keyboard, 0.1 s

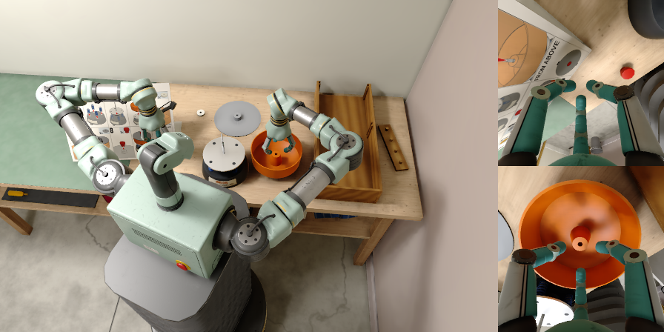R 85 1138 850, 0 100 0, 14 0 -99, 52, tips 0 -34 147, 30 17 146, -29 17 146. L -355 1102 867, 0 100 0, 93 0 -36, 20, tips 0 18 147, 15 -9 147, -15 -9 146. Base. Camera 1238, -1 83 56, 100 2 0

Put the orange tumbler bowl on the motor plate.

R> f6 w2 x3 thumb 0 3 0 index -3 -1 0 middle 2 -1 0
